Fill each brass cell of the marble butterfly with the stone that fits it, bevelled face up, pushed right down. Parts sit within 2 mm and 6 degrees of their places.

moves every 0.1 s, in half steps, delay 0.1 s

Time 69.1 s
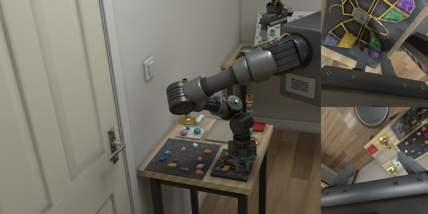C525 R608629663500600500422500437110e651547707 L562742600500600500599500490038e504650588

hold
L500494500
L500482500
L496474506500496500500
L484476516500486500500
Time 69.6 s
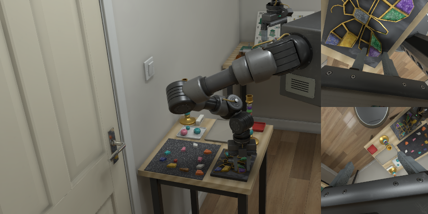C525 R608629663500600500422500437110e651547707 L562740600500600500600500490038e503647590

L467480533500470500500
L446488551498452501500
L430494567500440500500
L419496577500432500500
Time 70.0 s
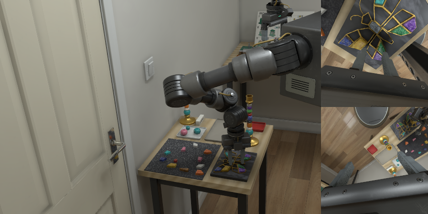C525 R608629663500600500422500437110e651547707 L553737608500600500599500517038e500640588

L416498580500430500500e490464501
L416498580501428502500
L416498580501428502500
L414498581500426500500
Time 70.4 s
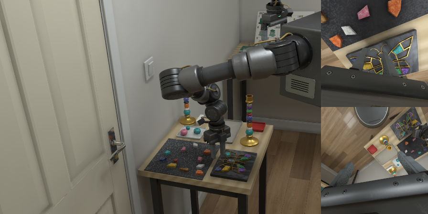C525 R608629663500600500422500437110e651547707 L535736625500600500577500564038e499634589

L416500580500428500500
L416500580501428502500
L418502580501430502500
L424504573501434502500e517506547
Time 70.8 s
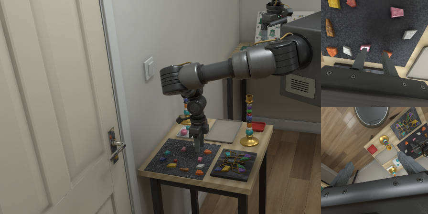C525 R608629663500600500422500437110e651547707 L517736643500600500532500595038e501634596

L435508561501444502500e518506551
L451510547501458502500
L469510528501474502500
L488506513
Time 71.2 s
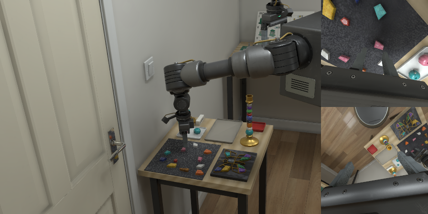C525 R608629663500600500422500437110e651547707 L505738655500600500495500600038e504636604

L497502503500498500500
hold
hold
L500516500
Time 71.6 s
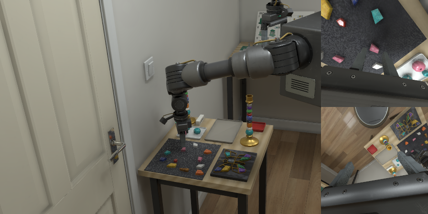C525 R608629663500600500422500437110e651547707 L504739656500600500492500600038e504636605

L499530498
L501532497
L500526500
L501514502
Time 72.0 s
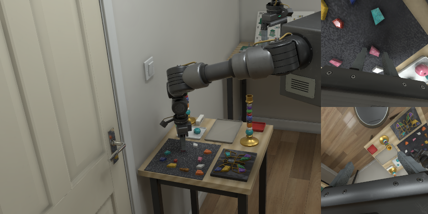C525 R608629663500600500422500437110e651547707 L504744655500600499493501600038e506640606

hold
hold
hold
L499500498501500502481
